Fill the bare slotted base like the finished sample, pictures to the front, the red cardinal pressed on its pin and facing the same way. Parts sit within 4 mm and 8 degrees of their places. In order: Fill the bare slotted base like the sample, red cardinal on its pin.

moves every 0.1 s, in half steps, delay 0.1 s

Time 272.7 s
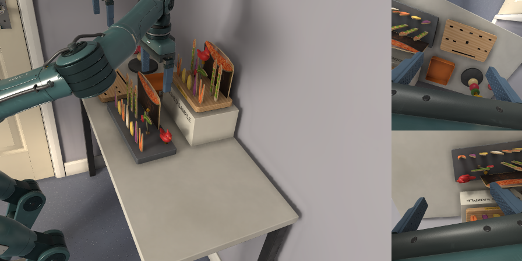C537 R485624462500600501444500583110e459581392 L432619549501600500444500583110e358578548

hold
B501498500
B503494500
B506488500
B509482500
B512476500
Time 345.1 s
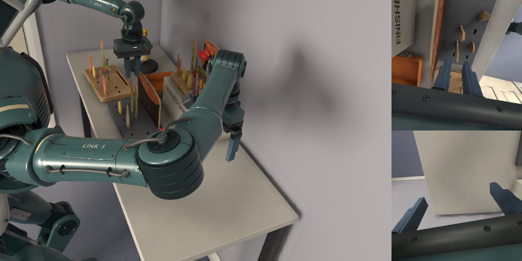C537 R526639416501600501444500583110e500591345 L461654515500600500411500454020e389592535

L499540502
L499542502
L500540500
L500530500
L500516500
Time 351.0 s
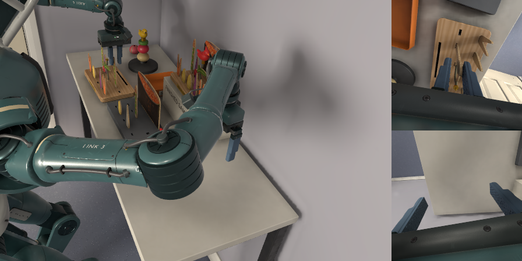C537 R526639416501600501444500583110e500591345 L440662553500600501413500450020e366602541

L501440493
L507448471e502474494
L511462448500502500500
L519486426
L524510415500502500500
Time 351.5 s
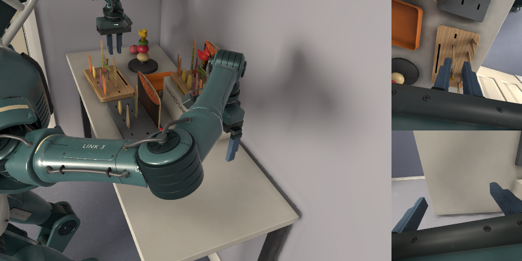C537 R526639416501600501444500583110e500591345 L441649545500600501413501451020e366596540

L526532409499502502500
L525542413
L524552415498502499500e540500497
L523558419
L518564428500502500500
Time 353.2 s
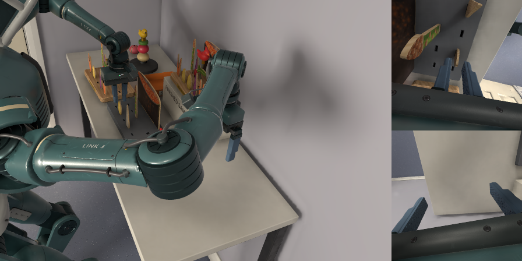C537 R526639416501600501444500583110e500591345 L451678510500600500412500453020e385602539

L499524502
L500508500
hold
L500500500500502500480
hold
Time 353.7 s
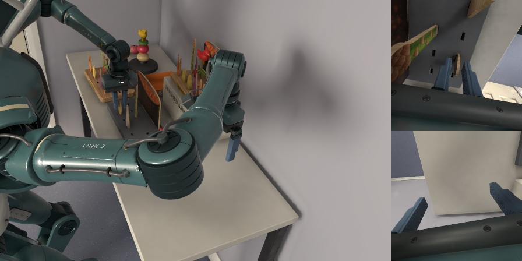C537 R526639416501600501444500583110e500591345 L451684510500600500412500453020e386605539

hold
hold
hold
hold
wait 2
L500478500e496484499
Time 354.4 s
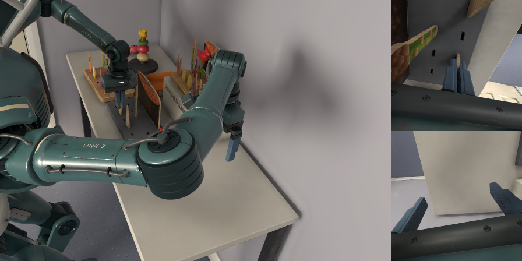C537 R526639416501600501444500583110e500591345 L451684510500600500411500454003e386605539

L502454501e491472498
L495438509
L486432522500498500500
L475432544
L463438561
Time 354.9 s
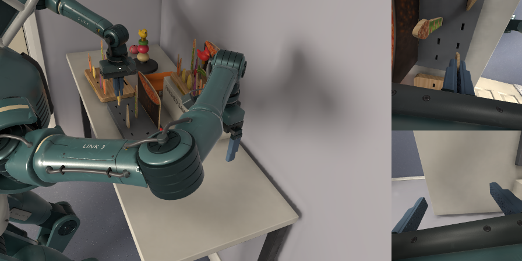C537 R526639416501600501444500583110e500591345 L449670514500600500412500453003e381599539

L455446573
L453452578500498500500
L450456579e438496499
L450458579
L449466580502498501500
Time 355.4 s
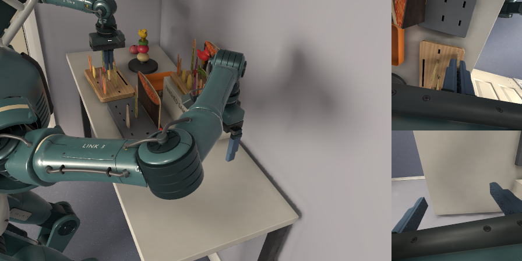C537 R526639416501600501444500583110e500591345 L436656534501600500412501452003e363598540

L447480582
L449496580502498501500
L453514573
L463542558500498500500
L473568543
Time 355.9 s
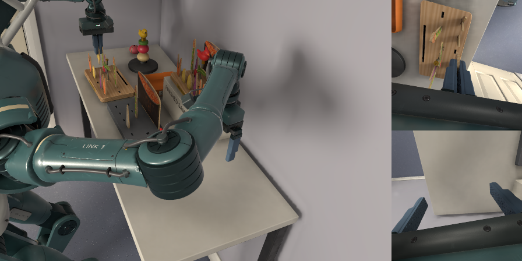C537 R526639416501600501444500583110e500591345 L423655554500600500413501451003e350602540

L484584528
L491586513e503514503
L496570505
L499550502
L500526500
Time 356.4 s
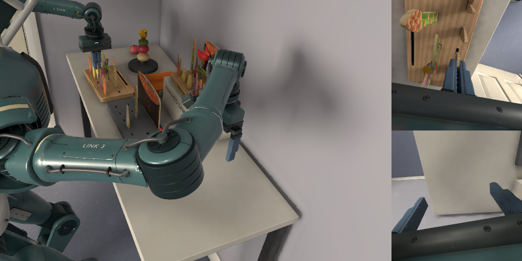C537 R526639416501600501444500583110e500591345 L420675559500600500413500450003e349607540

hold
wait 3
L500500500
L498502499
L498504499
L497508500
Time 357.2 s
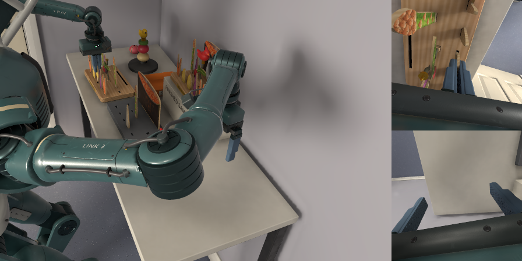C537 R526639416501600501444500583110e500591345 L420677559500600500413501450003e349608540

L500510500
L500510500
L500510500
L500512500
L500510500
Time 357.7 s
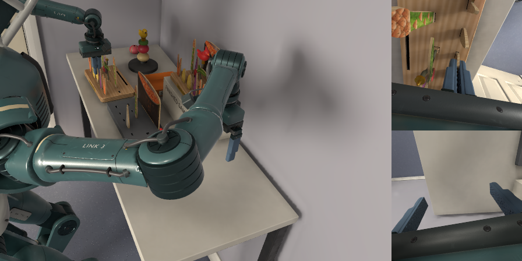C537 R526639416501600501444500583110e500591345 L420679559500600500413500450003e349608540

L500510500
L500510500
L500510500
L500510500
L500512500
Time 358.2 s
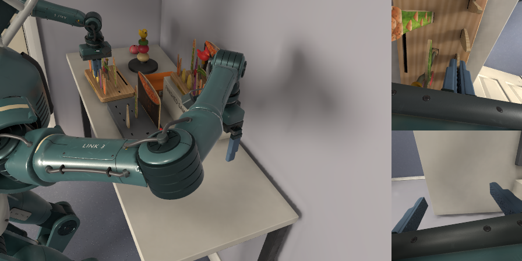C537 R526639416501600501444500583110e500591345 L420682559500600500413501450003e349609540

L500510500
L500506500
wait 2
L500502500
L500500500500500500517
L500498500
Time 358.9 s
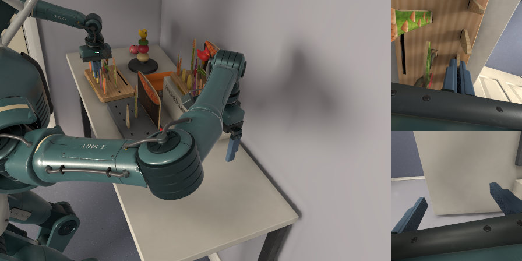C537 R526639416501600501444500583110e500591345 L420683559500600500413500450003e350609540

hold
hold
hold
L500500500
hold
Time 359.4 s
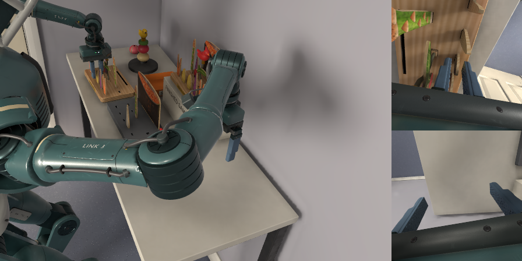C537 R526639416501600501444500583110e500591345 L420683559500600500413500450020e350609540

hold
L500476500
L501450498
L508432491
L516430482
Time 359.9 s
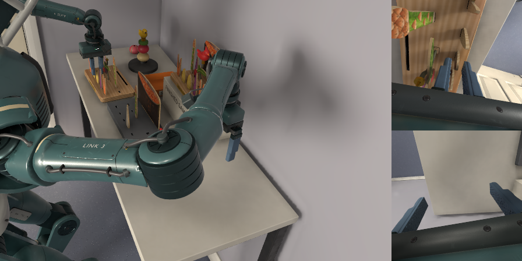C537 R526639416501600501444500583110e500591345 L420678559501600501413501450020e349608540

L536430462
L551438441e537466503
L562446429
L567452426
L570454423499502502500
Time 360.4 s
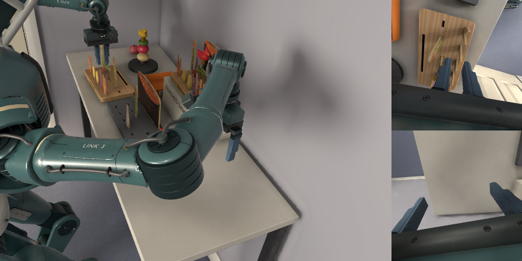C537 R526639416501600501444500583110e500591345 L430661547500600501413501450020e355601540

L567458423
L568458424e570460489
L570460423498502499500
L570470420
L571486419500502500500
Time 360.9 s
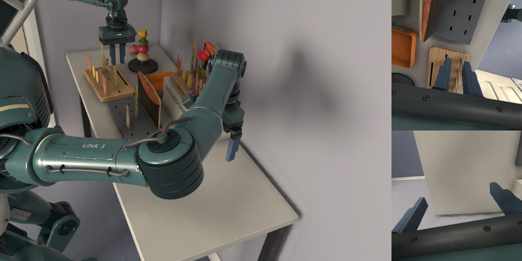C537 R526639416501600501444500583110e500591345 L448649527500600500413500451020e375592538

L568504422500502500500
L563518428
L542530452498502499500e551500481
L521534476e526504491
L508524491e510506498
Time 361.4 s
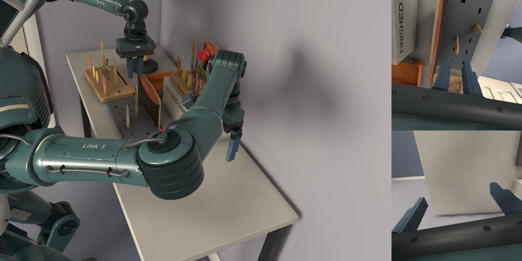C537 R526639416501600501444500583110e500591345 L465651507499600500412499453020e395589532

Le503504500
hold
hold
hold
hold
L500516500
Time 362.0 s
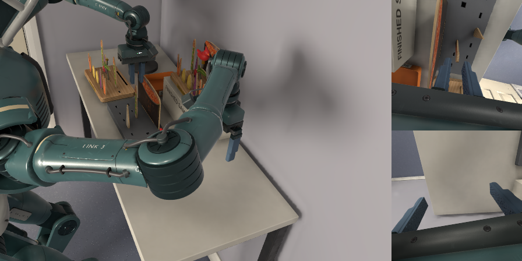C537 R526639416501600501444500583110e500591345 L466654506500600500412500453020e396590532

L498532499
L497542500
L499542502
L500538500
L501530498
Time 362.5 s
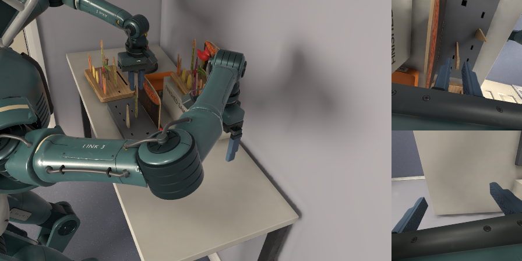C537 R526639416501600501444500583110e500591345 L466661506500600500412500453020e397594533

L500516500
hold
hold
L500500500500500500480
hold
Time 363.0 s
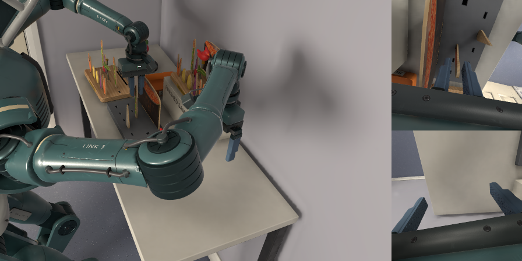C537 R526639416501600501444500583110e500591345 L466666506500600500412500453020e397596533

hold
hold
hold
hold
L500476500
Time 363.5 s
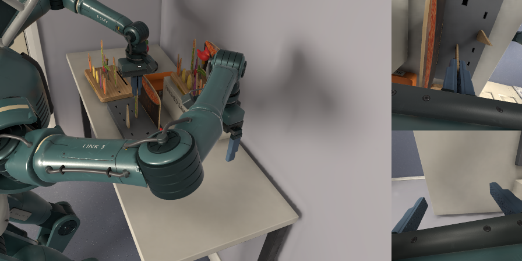C537 R526639416501600501444500583110e500591345 L466666506500600500412500453003e397596533

L499452502
L495438512
L486436528
L470446553502498501500
L457456577e440488517
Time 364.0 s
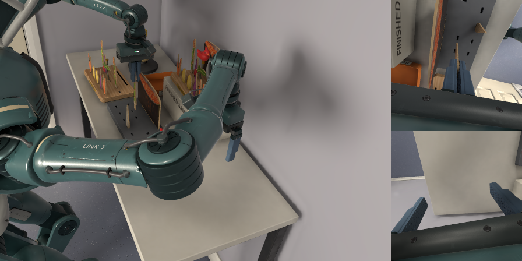C537 R526639416501600501444500583110e500591345 L463652510500600500412500453003e394591533

L451470590500498500500e433498519
L448482593500498500500e435506517
L448504593500496500500e439516516
L451518590
L456534578502498501500
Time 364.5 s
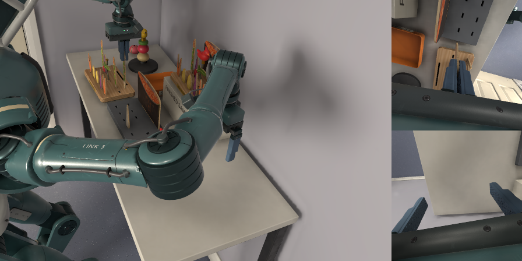C537 R526639416501600501444500583110e500591345 L449648537501600500413500451003e374593539

L465544562
L481546537
L494540513
L499524502
hold
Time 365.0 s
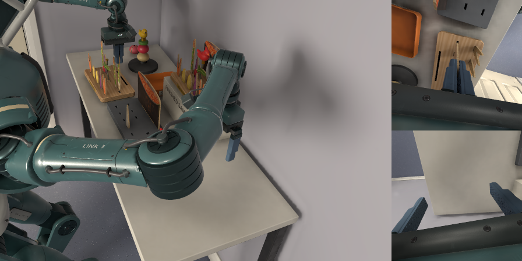C537 R526639416501600501444500583110e500591345 L444658546500600500413500450003e370598540

hold
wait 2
L500502497
L500506497
L498510499
L500510500
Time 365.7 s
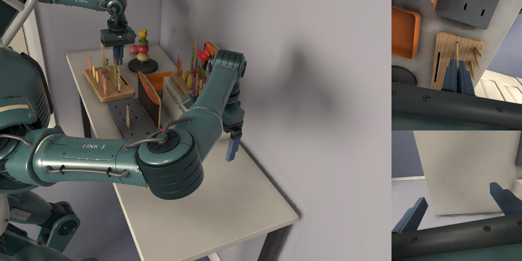C537 R526639416501600501444500583110e500591345 L444659545500600501413500450003e370599541

L500510500
L500510500
L500510500
L500510500
L500510500
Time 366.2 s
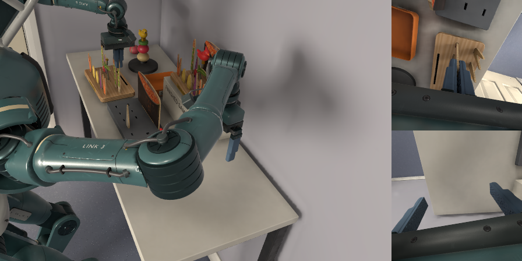C537 R526639416501600501444500583110e500591345 L444662545500600501413500450003e370600541

L500510500
L500512500
L500512500
L500510500
L500506500
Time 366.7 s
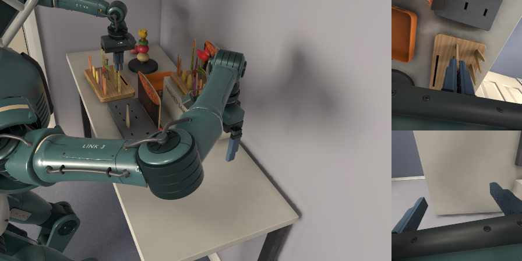C537 R526639416501600501444500583110e500591345 L444665545500600500413500450003e370601541

L500506500
hold
hold
L500502500
L500500500498500499517
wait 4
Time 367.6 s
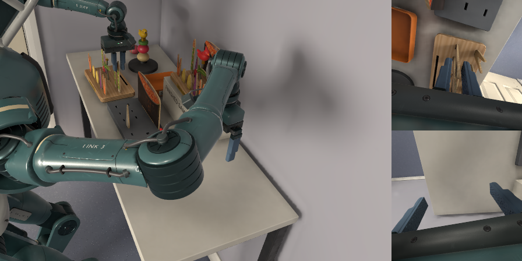C537 R526639416501600501444500583110e500591345 L444665545500600500413500450020e370601541

hold
L500474500e500484497
L500448500
L504434495
L512434489
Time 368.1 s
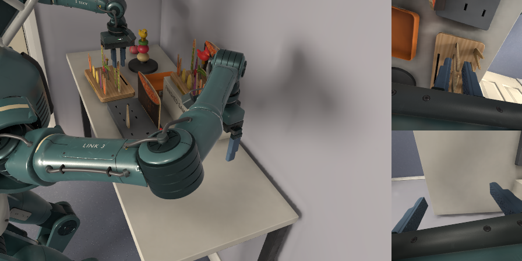C537 R526639416501600501444500583110e500591345 L444660545500600500413500450020e369598540

L533438468
L553448445502502501500
L566462430
L574474421500502500500e576470476
L578490419e583476472
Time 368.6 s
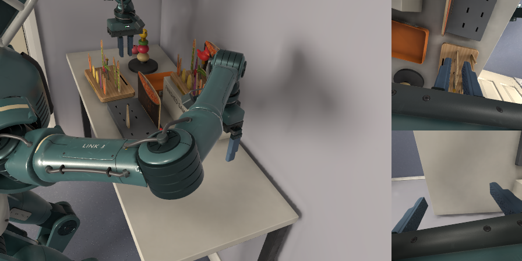C537 R526639416501600501444500583110e500591345 L456644532500600501413500451020e383590536

L578502419500504500500e586488469
L575524422e580502469
L566538430498502499500e570510471
L544544453498502499500
L524542476
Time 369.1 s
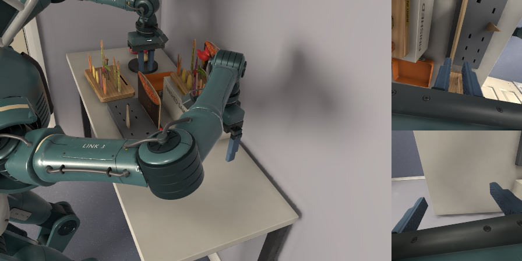C537 R526639416501600501444500583110e500591345 L474648514500600500412500453020e401590529

L511526491
hold
L500500500
hold
L500502500
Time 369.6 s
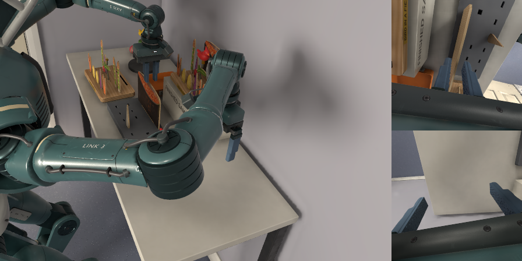C537 R526639416501600501444500583110e500591345 L477653510500600500411500454020e405592528

L500516500
L500532500
L500542500
L500542500
L500538500
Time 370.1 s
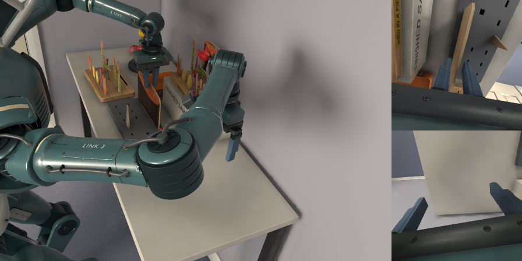C537 R526639416501600501444500583110e500591345 L477661510500600500411500454020e405596529

L500530500
L498518499
L500506500
L500500500
L500500500500500500480
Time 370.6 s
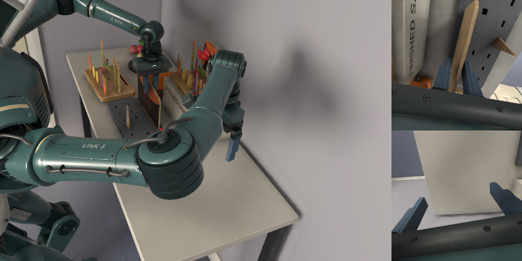C537 R526639416501600501444500583110e500591345 L477666510500600500411500454020e406598529

hold
hold
hold
hold
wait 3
L500476500
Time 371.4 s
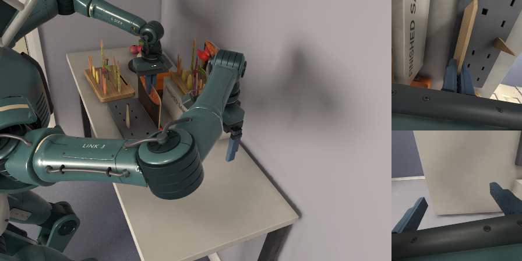C537 R526639416501600501444500583110e500591345 L477666510500600500411500454003e406598529

L500452503
L494438513
L484438528
L470444553500498500500e460474513
L457454574e446480519
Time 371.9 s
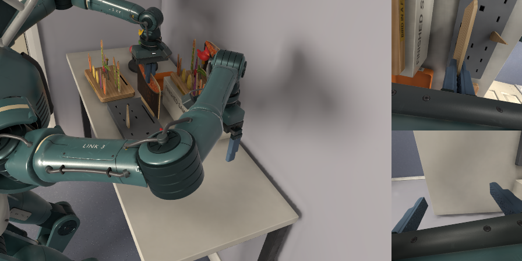C537 R526639416501600501444500583110e500591345 L476654513500600500411500454003e403593530

L449466589
L445476593500498500500
L447486594
L447490594502498501500
L445498593
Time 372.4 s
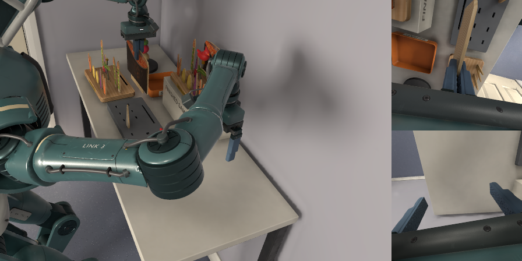C537 R526639416501600501444500583110e500591345 L463646536501600500412500452003e387592536

L445504593e458508511
L447514592500498500500e462510510
L450520591
L456534578500498500500
L465546562
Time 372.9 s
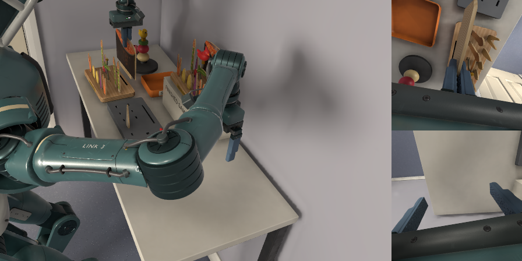C537 R526639416501600501444500583110e500591345 L448648561500600500413500451003e377595539

L480548535
L492542512
L499526502
hold
hold
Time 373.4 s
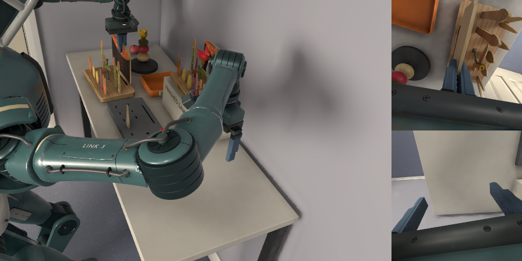C537 R526639416501600501444500583110e500591345 L443659570500600500413500450003e374601541

hold
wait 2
L500502497
L500504497
L500508500
L500508500
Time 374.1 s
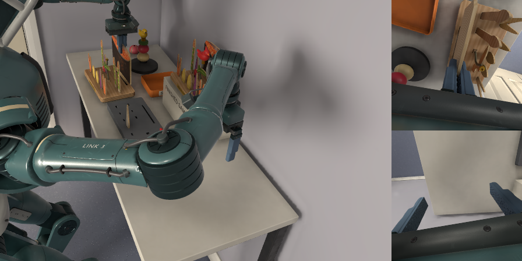C537 R526639416501600501444500583110e500591345 L443659570500600500413500450003e374601541

L500510500
L500510500
L500510500
L500510500
L500510500
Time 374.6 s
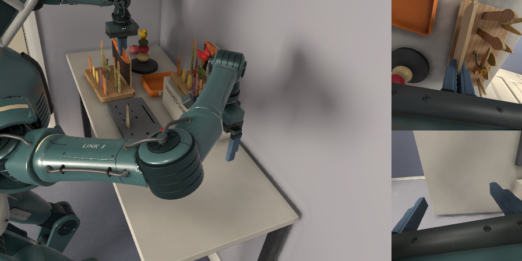C537 R526639416501600501444500583110e500591345 L443662570500600500413500450003e374602541

L500510500
L500510500
L498510499
L498510499
L500508500
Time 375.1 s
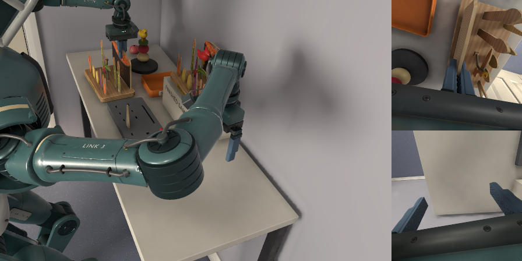C537 R526639416501600501444500583110e500591345 L443665570500600500413500450003e374603541

L500506500
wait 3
L500502500
L500500500500500500517
hold
hold
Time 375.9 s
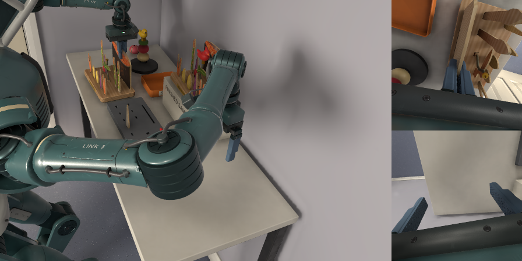C537 R526639416501600501444500583110e500591345 L443665570500600500413500450007e374603541

hold
hold
hold
L500476500
L500452500500500500530
